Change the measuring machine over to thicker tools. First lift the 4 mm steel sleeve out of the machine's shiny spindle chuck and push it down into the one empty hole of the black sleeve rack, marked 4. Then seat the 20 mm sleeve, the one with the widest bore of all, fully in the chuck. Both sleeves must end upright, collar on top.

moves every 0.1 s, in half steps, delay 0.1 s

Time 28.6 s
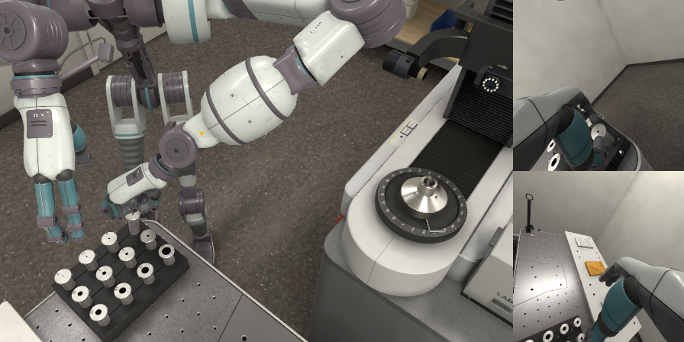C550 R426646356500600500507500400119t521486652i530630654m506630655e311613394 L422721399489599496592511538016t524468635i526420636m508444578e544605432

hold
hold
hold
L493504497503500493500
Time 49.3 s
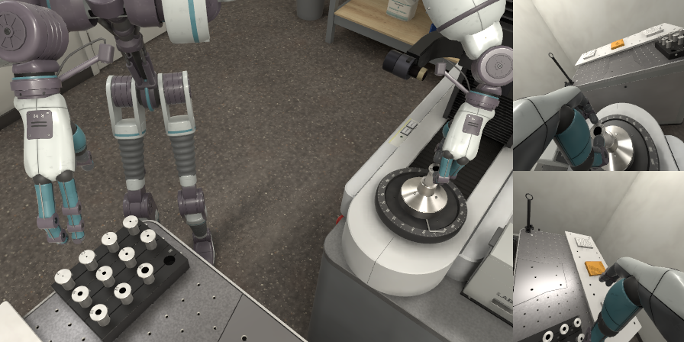C550 R426646356500600500507500400119t521486652i530630654m506630655e311613394 L601701414488599505528499596016t525467634i526418636m509444579e565583509

L501532504
L503534504e513524504
L503532504
L505528503
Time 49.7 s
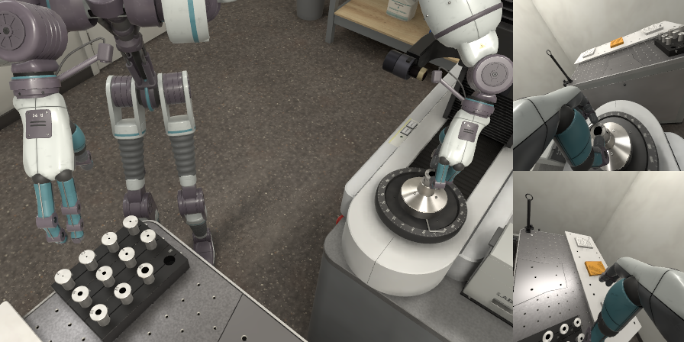C550 R426646356500600500507500400119t521486652i530630654m506630655e311613394 L601707415488599505528499596016t525467634i526419636m509444579e567587510

L503524504
L504516501
L505514503
L505512503
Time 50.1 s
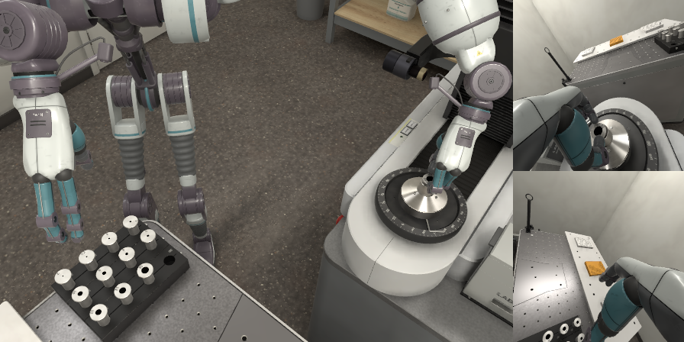C550 R426646356500600500507500400119t521486652i530630654m506630655e311613394 L600711415488599504528499596016t525467634i526419636m509444579e569589510

L505510503
hold
L505506503
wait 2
L505504503t500492497i502508497
L505500503t500500501i500501500
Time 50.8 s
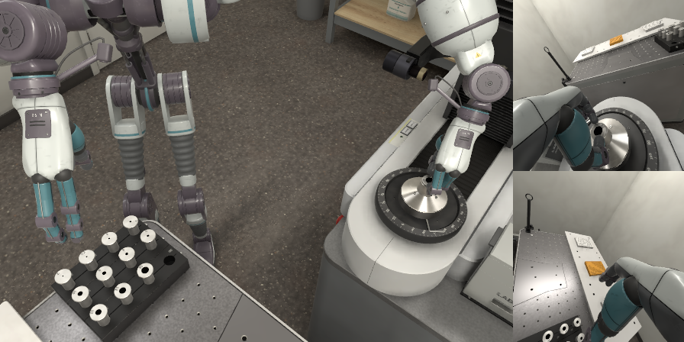C550 R426646356500600500507500400119t521486652i530630654m506630655e311613394 L601711415488599504528499596016t525467634i526419636m509444579e569590510

Lt500501500i500499500
L502498502t500501500i499500500
L500492502
L500480500t500502500i500499500
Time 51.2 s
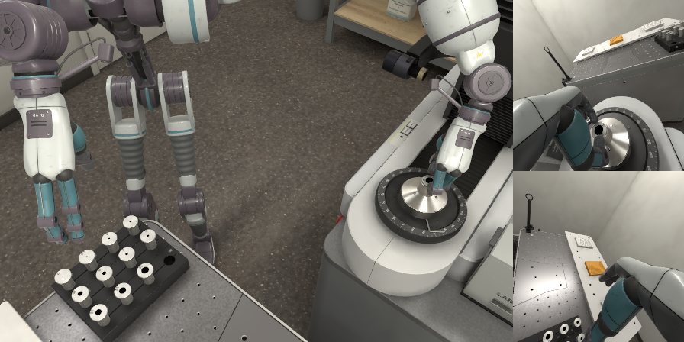C550 R426646356500600500507500400119t521486652i530630654m506630655e311613394 L601711415488599505528499596017t525468634i525417636m509444579e569589510

L496460499t500505500i500496499
L489442496t500508501i499491499m500501506
L471426489t499509503i498490501m500500507
L452422485t497510508i498490507m500500507
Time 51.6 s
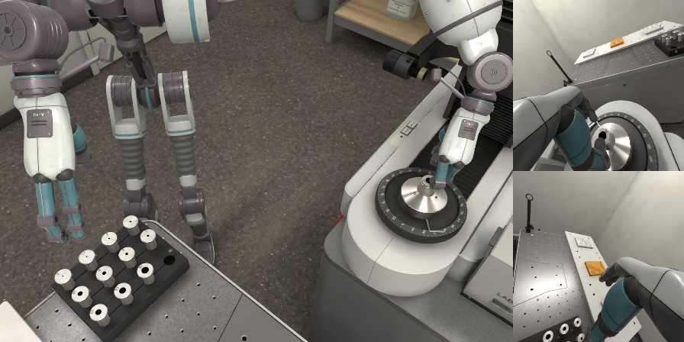C550 R426646356500600500507500400119t521486652i530630654m506630655e311613394 L597699414489599504528499596030t524477636i524408636m509444585e565582510

L445432480t497506508i498494508m500500507
L448452484t497503505i498495507m500501506
L463472487i499498503m500501505
L478484490t499501501m500501503
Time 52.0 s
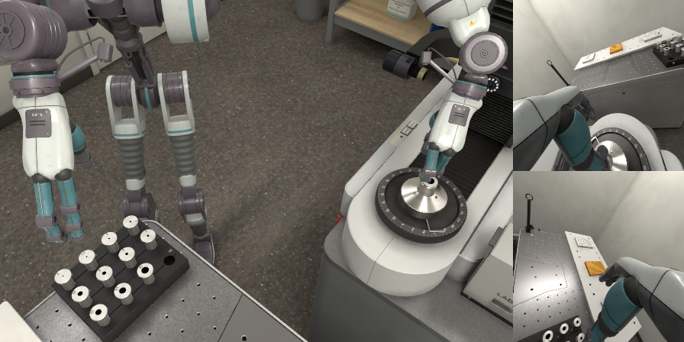C550 R426646356500600500507500400119t521486652i530630654m506630655e311613394 L588689411489599505528499596038t521482643i522401645m509445592e558572510

L491492496t500501500
Lt502501500
hold
Lt501500500
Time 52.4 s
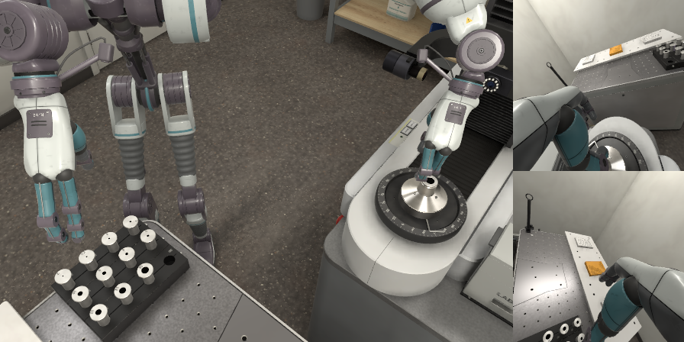C550 R426646356500600500507500400119t521486652i530630654m506630655e311613394 L587689411488599505528499596038t522482643i522402645m509446593e558571510

hold
L500502500
hold
hold
hold
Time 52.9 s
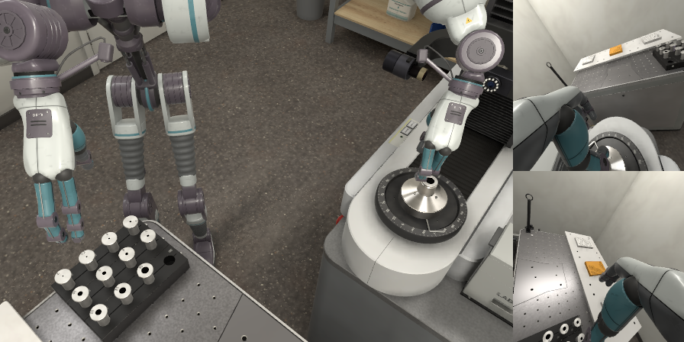C550 R426646356500600500507500400119t521486652i530630654m506630655e311613394 L587689411488599505528499596038t522482643i522402645m509446593e558571510

hold
hold
hold
hold
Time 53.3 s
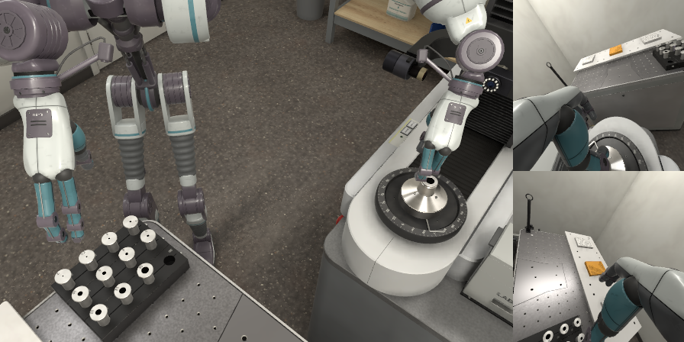C550 R426646356500600500507500400119t521486652i530630654m506630655e311613394 L587689411488599505528499596038t522482643i522402645m509446593e558571510

hold
hold
hold
hold
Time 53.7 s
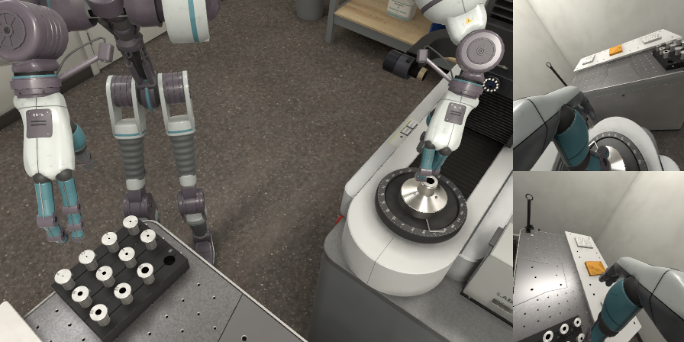C550 R426646356500600500507500400119t521486652i530630654m506630655e311613394 L587689411488599505528499596038t522482643i522402645m509446593e558571510

done
